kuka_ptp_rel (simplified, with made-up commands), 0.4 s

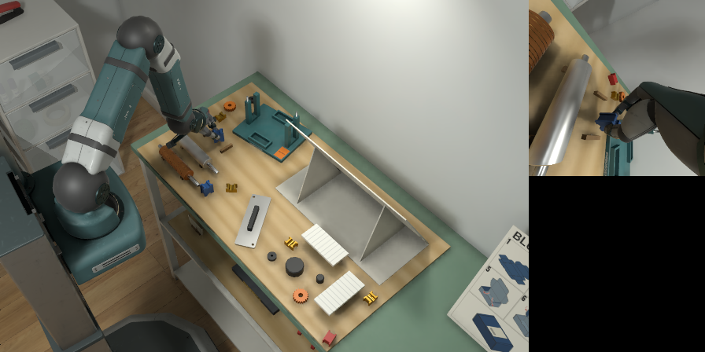R joints -32 54 117 -38 -44, 516 274 65, 46 -21 -86, 40 92 0, 7, tips 15 30 124, 16 61 125, 7 45 63. Torso joints 806. Base. Camera -35 -896 1467, 32 53 -78, 84 -55 -2

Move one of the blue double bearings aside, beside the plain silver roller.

PTP_REL {A1 -0.76, A2 3.35, A3 -2.51, A4 -0.67, A5 -0.23}
GRIP(0.0)
